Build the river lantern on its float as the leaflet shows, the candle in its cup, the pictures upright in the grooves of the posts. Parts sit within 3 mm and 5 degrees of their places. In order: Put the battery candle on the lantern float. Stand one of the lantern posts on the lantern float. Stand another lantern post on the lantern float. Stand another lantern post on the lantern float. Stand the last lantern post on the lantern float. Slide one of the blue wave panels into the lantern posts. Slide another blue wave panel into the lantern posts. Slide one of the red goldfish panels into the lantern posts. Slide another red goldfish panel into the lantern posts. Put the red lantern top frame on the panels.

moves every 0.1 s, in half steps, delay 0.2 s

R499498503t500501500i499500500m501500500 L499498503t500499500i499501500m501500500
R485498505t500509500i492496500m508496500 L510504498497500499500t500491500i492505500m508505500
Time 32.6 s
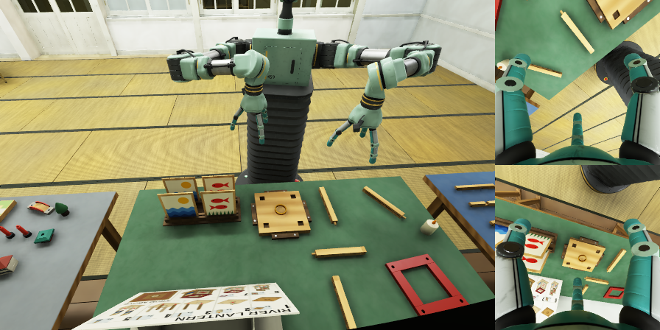C543 R507627438500600500599500485142t500418647i571541647m429541647e442577464 L593623407500600500401500515142t500582647i571459647m429459647e646567453

R460496509t500512500i490494500m510494500 L528512490494500496500t500488500i490506500m510506500
R428496515t500511500i491494500m509494500 L553526476490500493500t500489500i490505500m510506500
R399496519t500508499i491495499m509495499 L575540466486500489500t500492500i490505500m509505500
R378498522t500506500i491495500m509495500 L593552458485500487500t500494500i490505500m510506500
R366498523t500505500i491495500m509495500 L602558454483500486500t500495500i490506500m510506500
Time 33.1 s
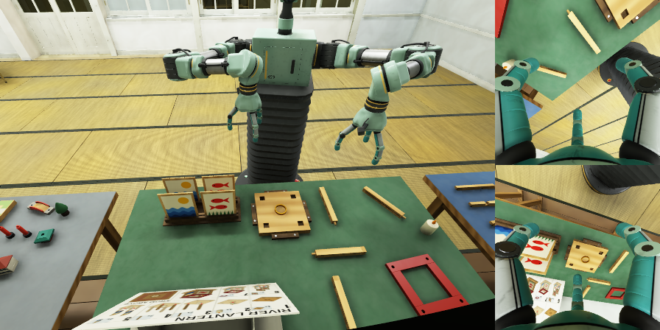C543 R500626439500600500599500485122t500431647i560535647m440535647e438577467 L598626404502600497401503515123t500569647i560465647m440465647e648568454

R362498525t500506500i490494500m510494500 L606558452483500486500t500495500i491506500m510505500
R362496525t500507500i490494500m510494500 L607558450480500485500t500493500i490506500m510505500
R362498525t500508500i490494500m510494500 L607560450482500484500t500492500i491505500m509505500
R362498525t500508500i490494500m510494500 L609560451480500485500t500491500i496502500m504502500
R362498525t500508500i490494500m510494500 L608562452480500485500t500491500i497502500m503502500
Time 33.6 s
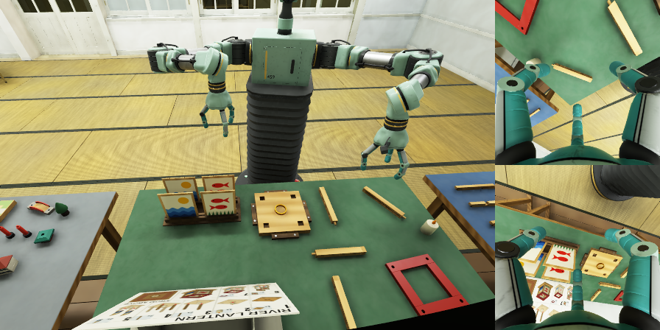C543 R472626443500600500599500485094t500441647i546526647m454526647e419576484 L620638394512598485402514514094t500560647i545474647m455473647e655574459

R362498525t500508500i490494500m510494500 L609560451480500485500t500492500
R364498524t500508500i489494500m511494500 L608560452482500484500t500499500i493504499m507505499
R364498524t500511500i489494500m511494500 L608560452482500484500t500488498i480512495m521512495
R376498523t500512500i489494500m511494500 L605564451480500485500t500495499i495503499m505503499
R395500521t500512500i495497500m505497500 L603568451480500485500t500499500i506497501m494496501
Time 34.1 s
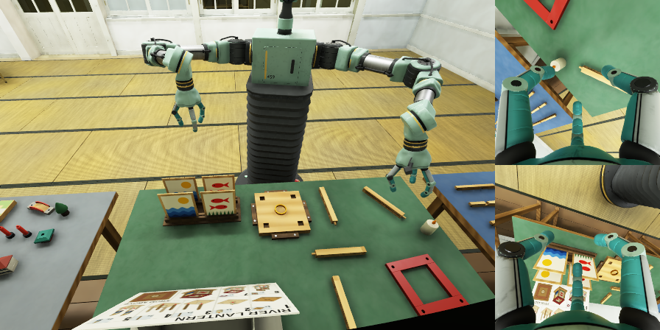C543 R444626448501600500599499485062t500453647i531518647m469518647e406577504 L643651382522594473404526511076t500550647i538478646m462478646e659582462

R428498515t500512500i495497500m505497500 L592568456481500487500i512493502
R462500508t500513500i497498500m503498500 L578568465483500488500
R486498504t500504499i494496498m506496498 L555558475487500491500
Rt500513495i481489491m519489491 L532546488490500493500
Rt500504499i496498498m504497498 L514526496
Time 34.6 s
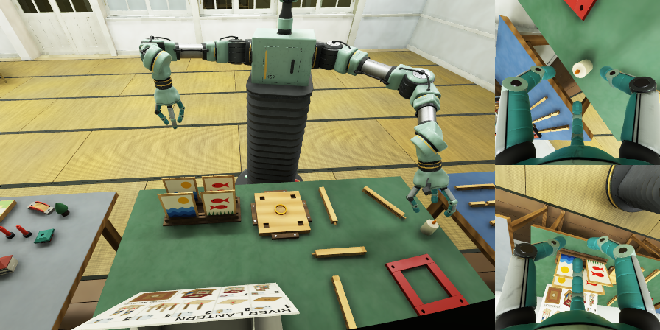C543 R426627451500600500599500485035t500473647i522513647m478513647e401577516 L662665373531587462407536507077t500547647i540477646m460477647e659592461

Rt500512496i489494494m511494494
Rt500497503i510506505m490506505
Rm491505504 L498498501
hold
Ri504502501
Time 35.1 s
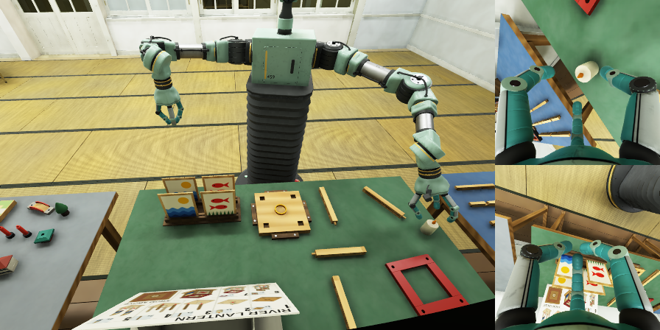C543 R426627451500600500599500485018t500480645i513508644m487508644e401577516 L665670371533585459408539506078t500547647i541477646m459476647e658596461

hold
hold
R500496504 L500494504499500498500
hold
L500494504
R501496502
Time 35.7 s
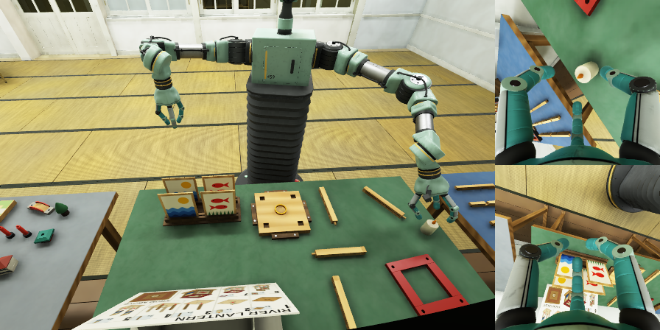C543 R426627451500600500599500485031t500476647i520512646m480511646e401577516 L665670371533585459408539506078t500547647i541477646m459476647e658596461

R501496502
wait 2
L503516501t500495500i496502500m504503500
L505536498
L508558494t500495500i496502500m504503500
L507564490t500495500i496502500m505503500
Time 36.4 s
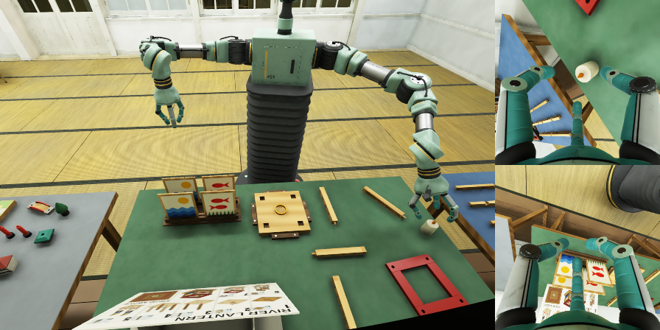C543 R426626451500600500599500485031t500476647i520512646m480511646e401577516 L665670371534585459408539506078t500547647i541477646m460476647e658596461

L507560492t500495500i496502500
L506550493t500495500i496502500m505503500
L505530498t500495500i496502500m505503500
Lt500495500i496502500m505503500
Lt500494500i496502500m505503500
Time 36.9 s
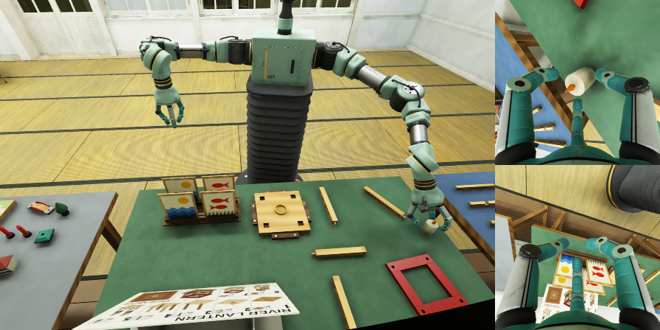C543 R426626451500600500599500485031t500476647i520512646m480511646e401577516 L667682369534585459408539506063t500539647i535480646m466480647e653604458

Lt500495500i496502500m505503500
Lt500495500i496503500m505503500
Lt500495500i496503500m505503500
Lt500495500i496503500m505503500
Lt500495500i496502500m505503500
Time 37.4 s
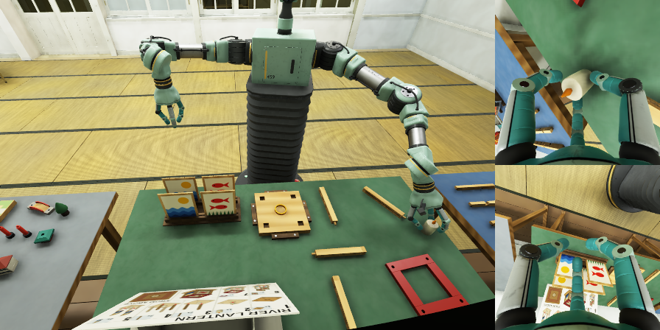C543 R426626451500600500599500485031t500476647i520512646m480511646e401577516 L667685369534585459408539506048t500530647i530483646m473485647e652605458

Lt500499500i500500501m502501500
Lt500496499i496502499m505503498
Lt500493497i491505497m509505496
Lt500492496i489506495m510506495
Lt500494498i494504498m507505497
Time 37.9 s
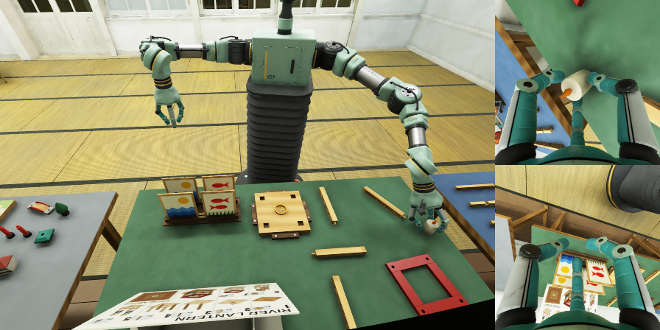C543 R426626451500600500599500485031t500476647i520512646m480511646e401577516 L667685369534585459408539506040t500526647i527484647m477487647e652605458

Li495503498
Lt500494498
L497494503m507506497
L491478504501502502500
L478460505i494503498
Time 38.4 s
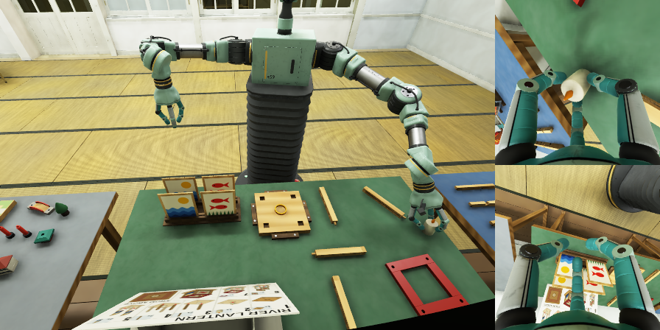C543 R426626451500600500599500485031t500476647i520512646m480511646e401577516 L667685369534585459408539506036t500525647i524486646m479487646e652605458

L446452511501504502500t500493497
L411456516503506501500
L382468520503508501500m507507496
L369478521505508502500
L363482522505508502500
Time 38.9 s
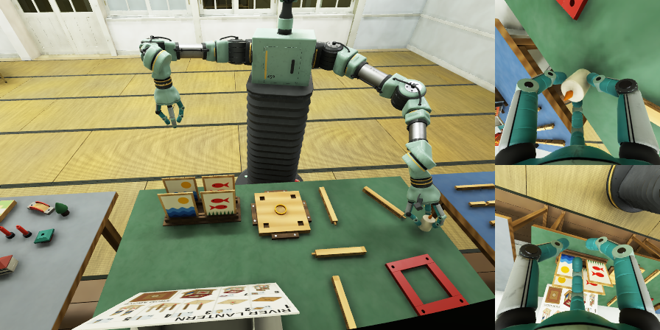C543 R426626451500600500599500485031t500476647i520512646m480511646e401577516 L662680370532585459408538507036t500525646i524486646m479487646e654601458

L363486522505508502500
L364486524503508503500t500494498i495502498m506505497
L364488524503510503500
L364486524503510503500
L364486524505510502500
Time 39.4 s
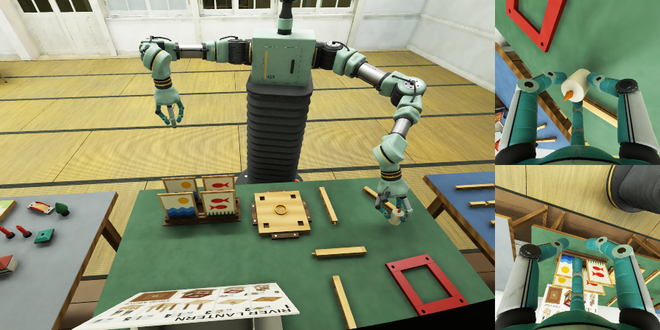C543 R426626451500600500599500485031t500476647i520512646m480511646e401577516 L635676374529587460408537514036t500525646i524486646m478488646e649597454

L364488524505508502500
L364488524505508502500
L363486522503508503500
L365486521503508503500
L366486523503508503500i496503499m507506497
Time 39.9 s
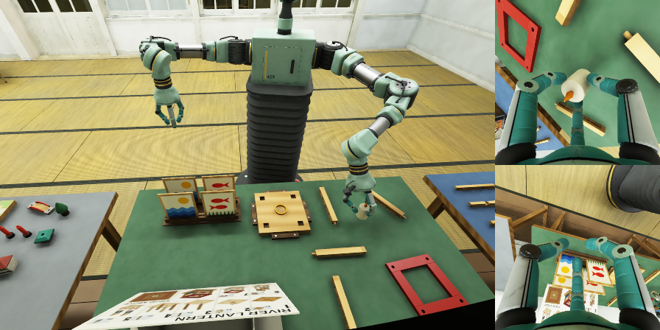C543 R426626451500600500599500485031t500476647i520512646m480511646e401577516 L607674378525588460409535521036t500525646i524486645m478488646e638595446

L366488523503510503500
L364486524503510503500
L366486523503510503500
L366486523503508503500
L366488523503508503500
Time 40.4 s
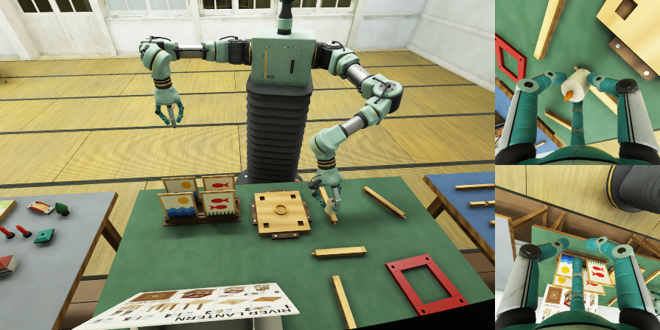C543 R426626451500600500599500485031t500476647i520512646m480511646e401577516 L578672382521590461410533528036t500525646i524486646m478488646e620594439

L366490523502510504500
L369494521502510504500
L388500520501508502500
L409506517501506502500
L440510512501504502500
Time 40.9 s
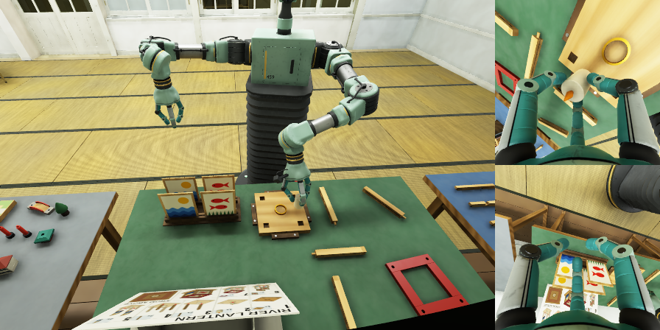C543 R426627451500600500599500485031t500476647i520512646m480511646e401577516 L547670387517591462411531535036t500525646i524486646m478488646e599594436

L467512508
hold
hold
L501498502
Li497502499m506507497
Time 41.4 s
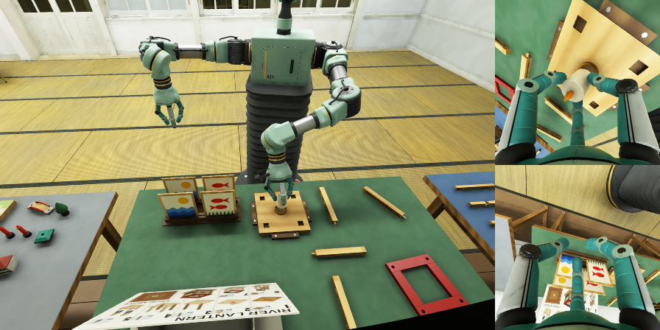C543 R426627451500600500599500485031t500476647i520512646m480511646e401577516 L533672389515591462412530537036t500525646i524486646m478488646e587596436

hold
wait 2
L503498503
L505498502
hold
hold
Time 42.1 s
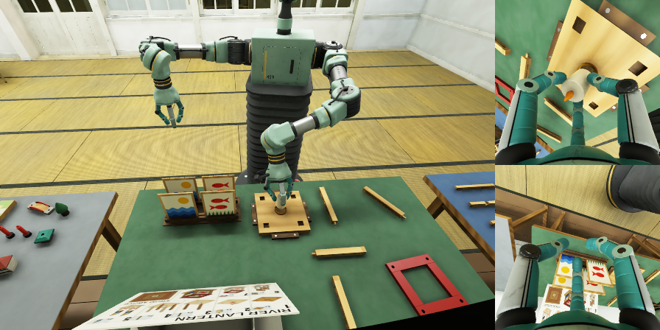C543 R426626451500600500599500485031t500476647i520512646m480511646e401577516 L533672389515591462412530538036t500525646i524486646m478488646e587596436

hold
L503496503
hold
Lt500493497i497503499m507505497
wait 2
L503508501502500499500
L503518501
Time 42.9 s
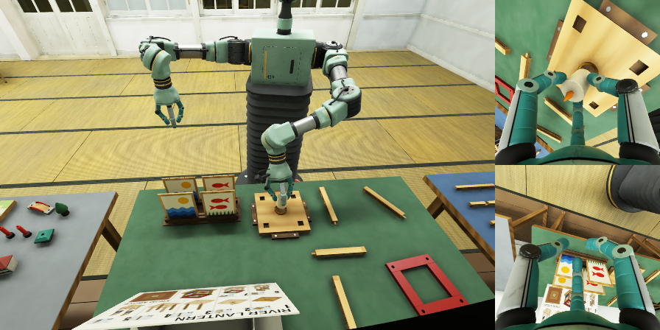C543 R426626451500600500599500485031t500476647i520512646m480511646e401577516 L533672389515591462412530538036t500525646i524486646m478488646e588596436

L503524501
L503522501
L501516502
L502512504
L502512504
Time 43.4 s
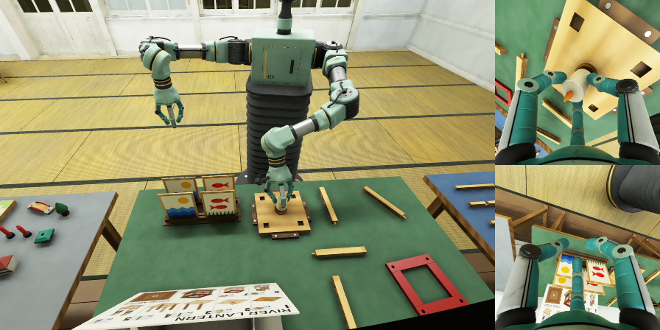C543 R426626451500600500599500485031t500476647i520512646m480511646e401577516 L534675389515592463412530538036t500525646i524487646m478488646e587599437

L503514503498500501500
hold
hold
hold
hold
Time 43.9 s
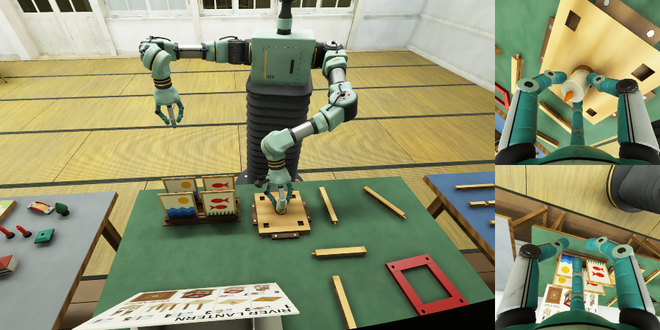C543 R426626451500600500599500485031t500476647i520512646m480511646e401577516 L533679389515592463412530538036t500525646i524487646m478488646e586601437

L501498502t500497499i498501500m503504499
Lt500499500i499500500m501500500
L501500502t500501500i501499500m499499500
L503496503t500503500i503499500m498499500
L503478503t500504500i504498500m497498500
L503454503t500508500i506496500m493496500
L503424501i504497500e511460495
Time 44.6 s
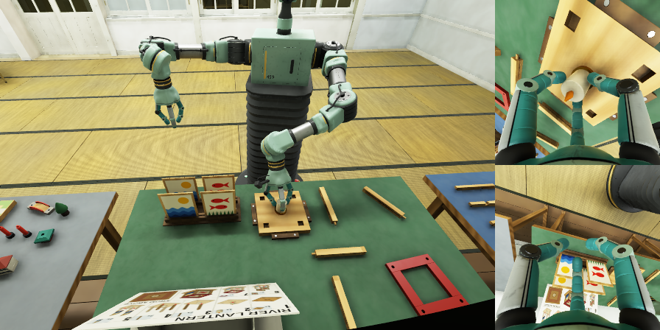C543 R426626451500600500599500485031t500476647i520512646m480511646e401577516 L533680389515592463412530538039t500527646i526486646m477487646e586601437

L502404504t500505500i502498500
L503388503
L502380504
L503376501
L501378502m499500500
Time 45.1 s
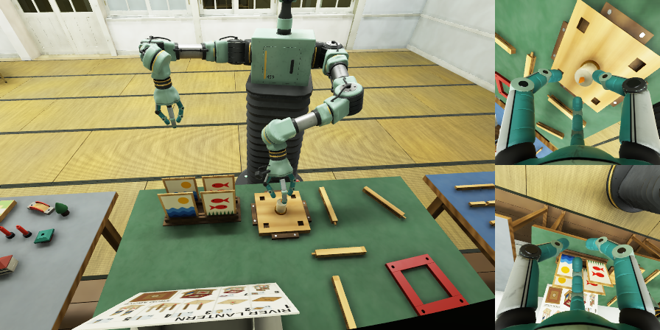C543 R426626451500600500599500485031t500476647i520512646m480511646e401577516 L533668389515591462412530538053t500535646i531483646m470483646e589592436

L503388501
L502406504
L503438503
hold
L503488503
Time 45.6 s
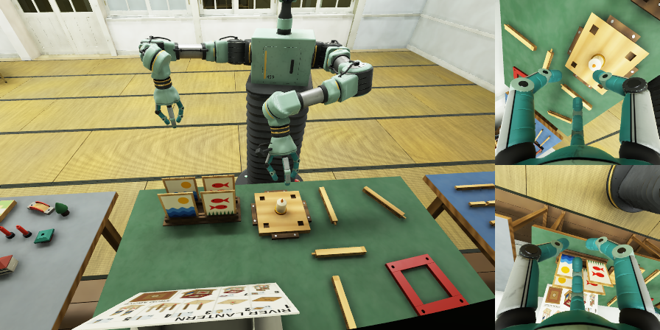C543 R426626451500600500599500485031t500476647i520512646m480511646e401577516 L533642389515591462412530538054t500535646i531482646m469483646e590576436

hold
hold
hold
B502501497
B506503486
B513506471
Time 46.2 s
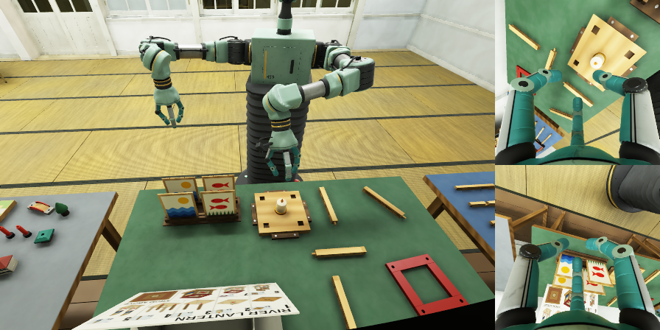C543 R426626451500600500599500485031t500476647i520512646m480511646e401577516 L533638389515592463412530538054t500535646i531482646m469483646e590573437

B520509456
B526511444
B531512434
B535513428
B536514424
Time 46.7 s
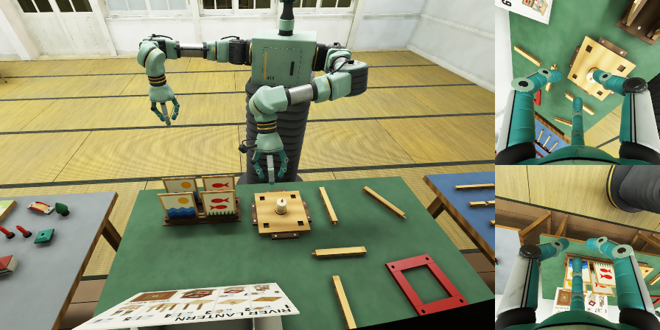C543 R420626456500600500597500476031t500476647i520512646m480511646e401577524 L521638385511591461416530546054t500535646i531482646m469483646e579574424

B535514425
B533514429
B530512436
B525510446
B519508459
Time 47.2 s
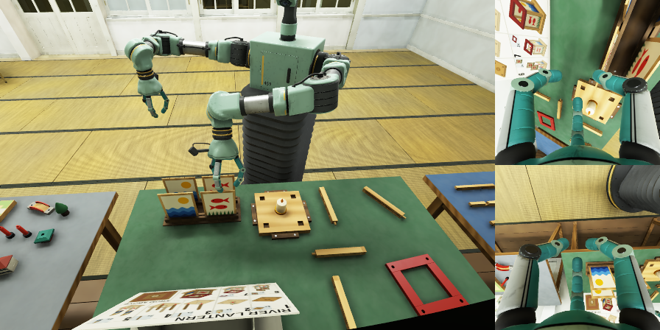C543 R402627473500600500586500450031t500476647i520512646m480511646e403577544 L479638376500592460432530567054t500535646i531482646m469483646e550573400

B512506474
hold
hold
hold
hold
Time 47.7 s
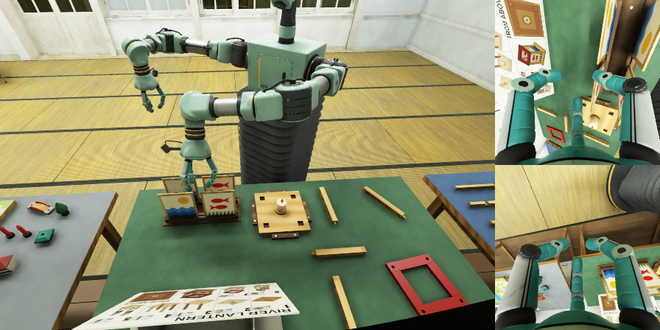C543 R396627483500600500579500439031t500476647i520512646m480511646e407577553 L460638377495592460442530576054t500535646i531482646m469483646e533573391

L501500497
hold
hold
hold
hold
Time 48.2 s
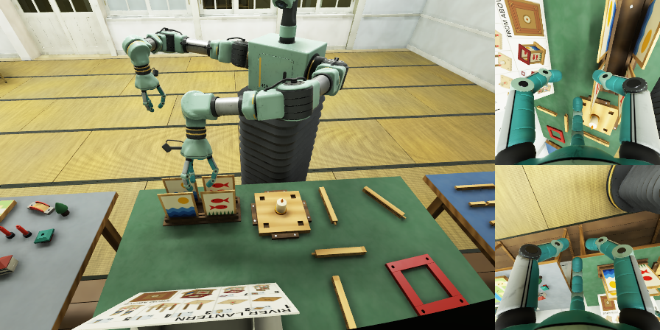C543 R397627483500600500579500439031t500476647i520512646m480511646e407577552 L461638377495591460442530575054t500535646i531482646m469483646e533573391

hold
hold
hold
L522490495503500497500t500497500i497502500m504502500
L543484487506498493500m504502499
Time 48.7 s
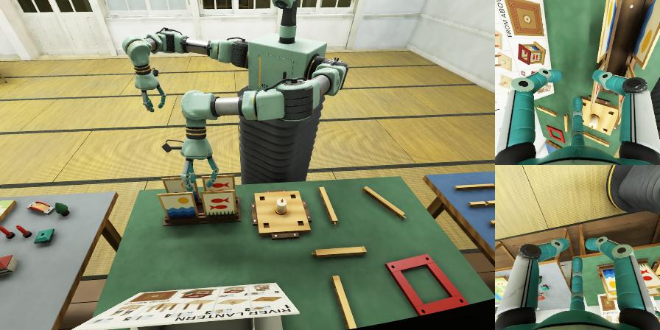C543 R397626483500600500579500439031t500476647i520512646m480511646e407577552 L461638377495591460441530575054t500535646i531482646m469483646e534573391

L575490477509498487500i498501500m502501500
L599508471511496482500t500498500i498501500m503501500
L615526464514496478500t500495499i494504499m507504499
L623538462516496477500t500499500i499501500m501501500
L625542461516496477500t500501501i501499501m499499501
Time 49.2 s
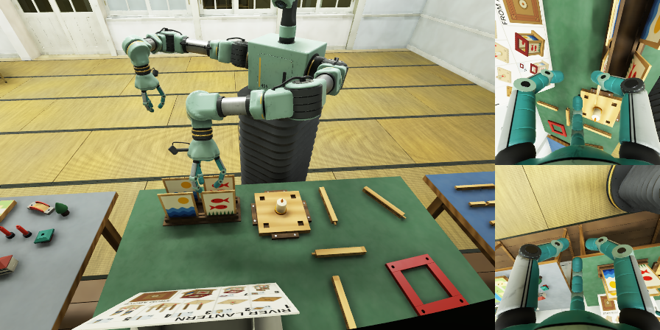C543 R397627483500600500579500439031t500476647i520512646m480511646e407577552 L468637375499593463442530576048t500532646i528484646m472484646e540571388

L625544461515496476500t500502501
L623544462515496476500
L625544461515496476500
L625544461516496477500m499500500e559524480
L625546461516496477500e558526483
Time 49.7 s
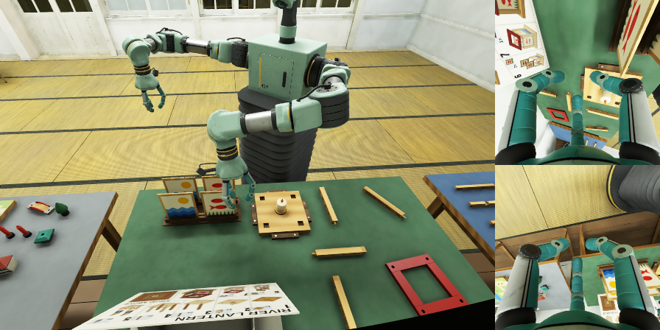C543 R397626483500600500579500439031t500476647i520512646m480511646e407577552 L496646366517595474446531578046t500531647i527484647m474484647e555573381

L624546459514496478500e557526485
L624546459514496476500e550526489
L623544462514496476500
L623546462515496476500
L623546462515496476500
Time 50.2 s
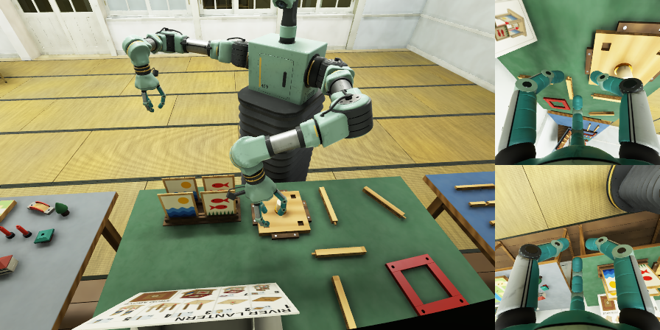C543 R397626483500600500579500439031t500476647i520512646m480511646e407577552 L522656358533593485448531580047t500531647i527484647m473484647e568577378

L623546462515498476500
L623550462514498476500
L619554462514496478500
L603556467513496479500
L583556474511496482500
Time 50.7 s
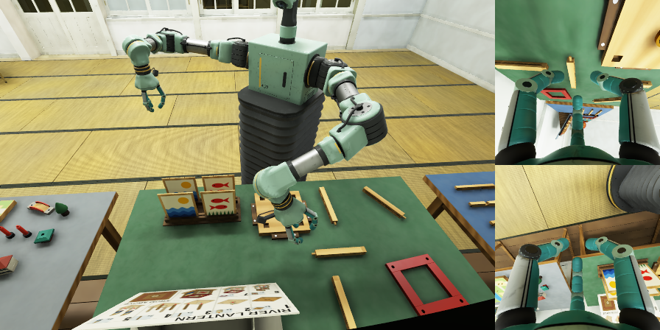C543 R397626483500600500579500439031t500476647i520512646m480511646e407577552 L547666350549587496452531582047t500531647i527484647m473484647e577582376

L554548484508498488500
L530536493505500491500
L513520499
hold
hold
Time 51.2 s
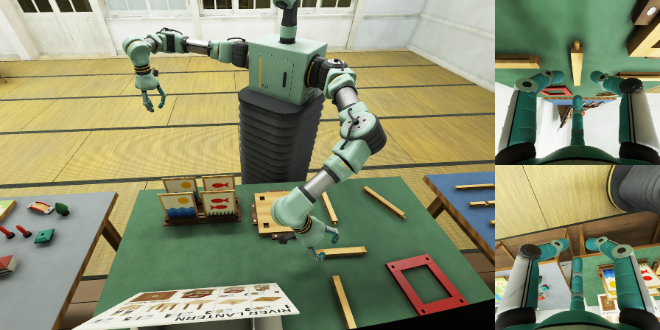C543 R397626483500600500579500439031t500476647i520512646m480511646e407577552 L564677345559580504454530583047t500531647i527484647m473484647e578590376

hold
L503498501
hold
L503506501t500494500i495503500m505503500
L505518502
L510534502t500494500i495503500m505503500
L512544501t500494500i495503500m505503500
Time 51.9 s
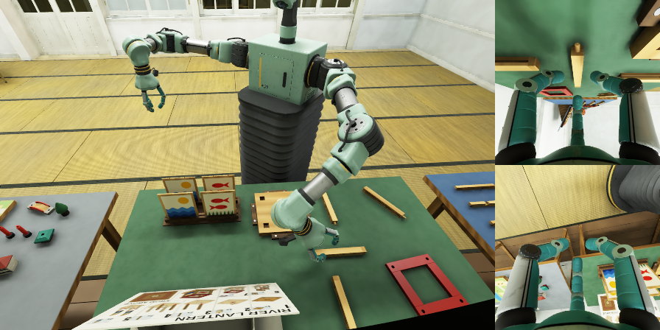C543 R397626483500600500579500439031t500476647i520512646m480511646e407577552 L564678345560580504454530584045t500530647i527484647m473485647e577591376

L513546501t500495500i495503500m505503500
L512542501t500494500i495503500m505503500
L510530502t500494500i495503500m505503500
Lt500494500i495503500m505503500
Lt500499500i499501500m506503500
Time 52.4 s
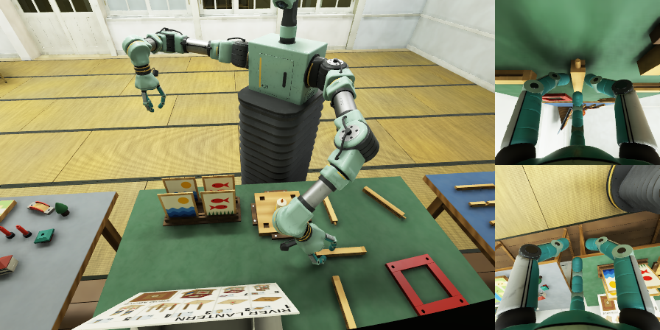C543 R397626483500600500579500439031t500476647i520512646m480511646e407577552 L566687345560580504454530584027t500520647i519489647m481489647e576597377

Lt500498499i498502499m502501499
Lt500495498i494504497m505503497
Lm505503497
hold
hold
L503490501500500504500
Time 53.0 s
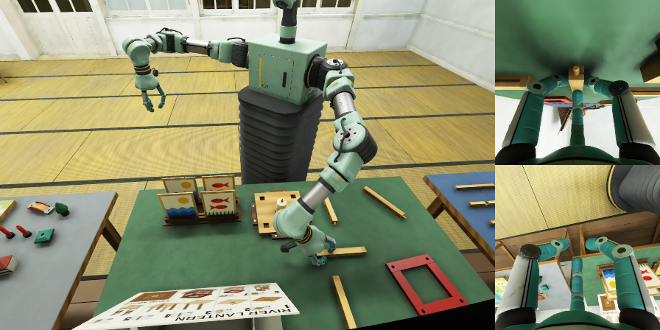C543 R397626483500600500579500439031t500476647i520512646m480511646e407577552 L566689345560580504454530584021t500517647i517489647m484491647e576599377

L504476500499500512500
L507452501498498521500
L508430503499500531500
L510412502498500538500i495505497m502501499
L510402502497500543500
L510398502496500546500
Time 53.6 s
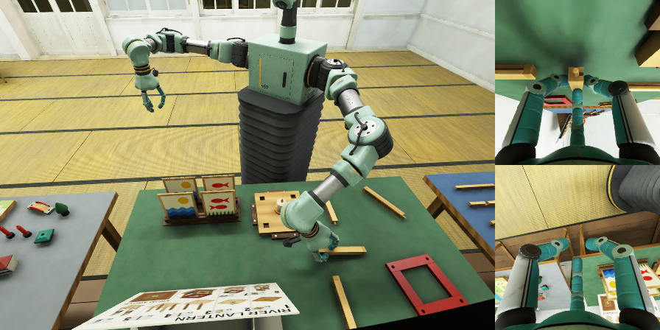C543 R397626483500600500579500439031t500476647i520512646m480511646e407577552 L566683345553585504452526583018t500517647i516489647m487493646e584593376

L510398502496500546500
L510398502497500547500t500496498i497506498m501501500
L510398502498500545500
L504400509499500542500
L495402524500500533500
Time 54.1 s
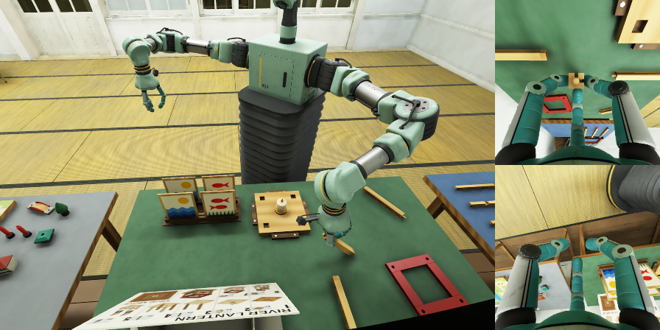C543 R397626483500600500579500439031t500476647i520512646m480511646e407577552 L567661345520598501445510583017t500517647i516489647m489494645e610581381

L480416548499500522500
L465436577
L453460600
L445474612
L448486604
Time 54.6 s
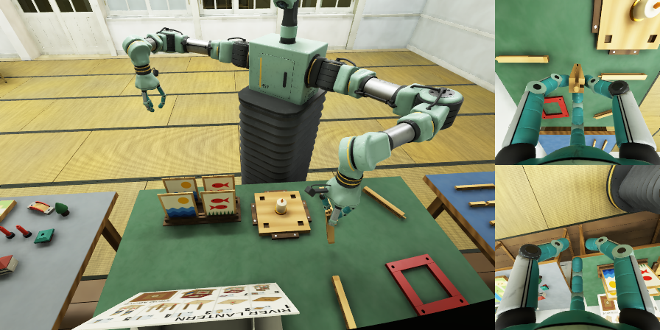C543 R397626483500600500579500439031t500476647i520512646m480511646e407577552 L565645351501600500444501583016t500517647i516489647m489494645e624577387

L457496590
L470506566
L483512540
L493510519
L499506507
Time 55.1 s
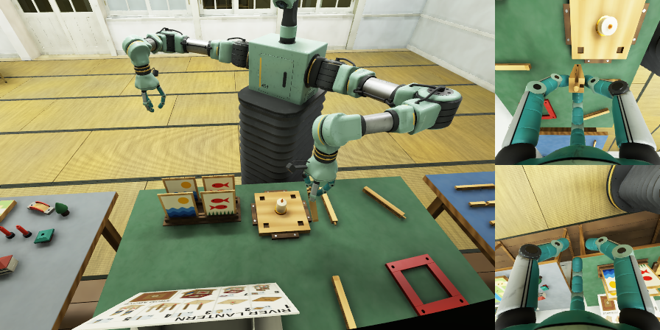C543 R397626483500600500579500439031t500476647i520512646m480511646e407577552 L554643372501600499444501583016t500517647i516489647m489494645e623576387

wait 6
L501498502
hold
hold
hold
hold
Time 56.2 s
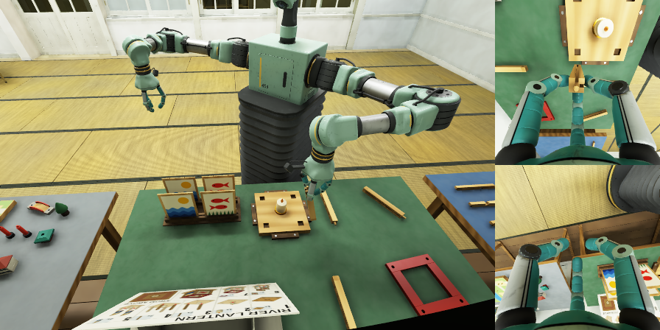C543 R397626483500600500579500439031t500476647i520512646m480511646e407577552 L553644373501600500444500583016t500517647i516489647m489494645e622577386

hold
L501500502499498507500
L503502503499498512500
L503504503499496518500
L506506504497496519500
L505506502496496521500
L503506503496498521500
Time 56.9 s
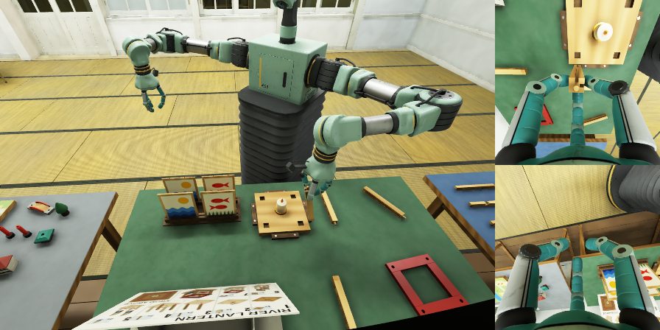C543 R397626483500600500579500439031t500476647i520512646m480511646e407577552 L553645373496600499443498582016t500517647i516489647m489494645e625578387

L503506503496498521500
L504506505496498521500
L504506505496496521500
L506506504499496522500
L505504502498496521500
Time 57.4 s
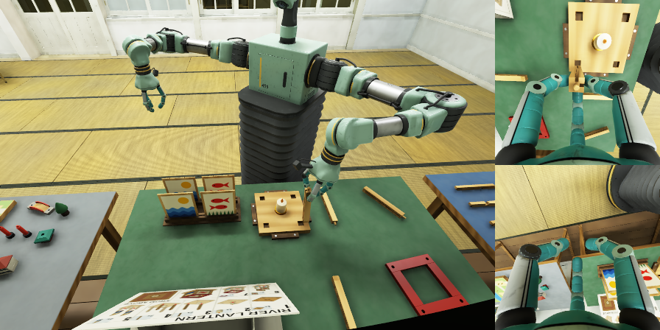C543 R397626483500600500579500439031t500476647i520512646m480511646e407577552 L553647374480598497443491581016t500517647i516489647m489494645e633582392

L503502503499498518500
hold
hold
L501498502499500503500
hold
